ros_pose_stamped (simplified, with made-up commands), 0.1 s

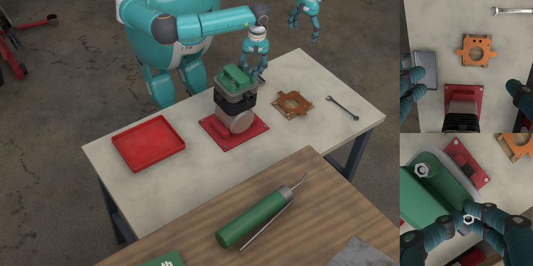R 487 18 299, 0 0 -100, 63 78 0, 1, tips 0 -11 145, 12 6 146, -12 8 146. L 454 279 339, 1 -1 -100, 100 -1 1, 95, tips 0 56 145, 12 -56 147, -12 -56 147. Base. Camera 1422 -826 1374, -55 36 -75, 56 83 -1
right_pose: {position: {x: 0.4875, y: 0.0180, z: 0.2986}, orientation: {x: -0.332, y: -0.943, z: 0.002, w: 0.002}}
right_gripper: {position: 0.0007}
right_thumb: {thumb_x: 0.0000, thumb_y: -0.0106, thumb_z: 0.1451}
right_index: {index_x: 0.0115, index_y: 0.0060, index_z: 0.1459}
right_middle: {middle_x: -0.0115, middle_y: 0.0083, middle_z: 0.1464}
left_pose: {position: {x: 0.4540, y: 0.2788, z: 0.3389}, orientation: {x: 0.709, y: 0.705, z: 0.000, w: 0.004}}
left_gripper: {position: 0.0950}
left_thumb: {thumb_x: 0.0000, thumb_y: 0.0563, thumb_z: 0.1452}
left_index: {index_x: 0.0115, index_y: -0.0558, index_z: 0.1466}
left_middle: {middle_x: -0.0115, middle_y: -0.0558, middle_z: 0.1466}
base: {forward: 0.0000, left: 0.0000, turn_left: 0.000}

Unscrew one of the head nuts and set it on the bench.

right_pose: {position: {x: 0.4902, y: 0.0170, z: 0.2986}, orientation: {x: -0.085, y: -0.996, z: 0.002, w: 0.001}}
right_gripper: {position: 0.0000}
right_thumb: {thumb_x: 0.0000, thumb_y: 0.0016, thumb_z: 0.1393}
right_index: {index_x: 0.0115, index_y: -0.0006, index_z: 0.1431}
right_middle: {middle_x: -0.0115, middle_y: -0.0009, middle_z: 0.1428}
left_pose: {position: {x: 0.4546, y: 0.2786, z: 0.3386}, orientation: {x: 0.709, y: 0.705, z: -0.001, w: 0.004}}
left_gripper: {position: 0.0946}
left_thumb: {thumb_x: 0.0000, thumb_y: 0.0571, thumb_z: 0.1454}
left_index: {index_x: 0.0115, index_y: -0.0553, index_z: 0.1463}
left_middle: {middle_x: -0.0115, middle_y: -0.0553, middle_z: 0.1463}
